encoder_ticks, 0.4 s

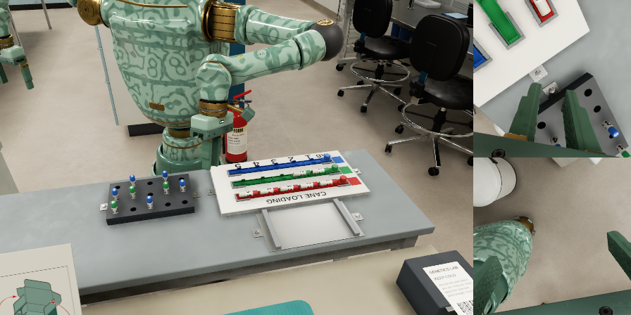R joints 14 124 -26 130 -91 64 -171, 319 -430 966, 0 -1 -100, 0 -100 1, 110. L joints 112 76 -110 125 100 -88 -22, 446 354 941, 27 4 -96, 95 -16 26, 24. Torso joints 291. Base. Camera 1077 692 1457, -75 -32 -57, -39 92 0
2208,3457,1753,3531,1014,2777,98,110,3322,2918,799,3471,3185,1051,1794,24,291,0,0,2048

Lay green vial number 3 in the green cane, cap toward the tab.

2208,3456,1752,3530,1014,2777,97,110,3309,2665,779,3420,3140,944,1905,24,291,0,0,2048
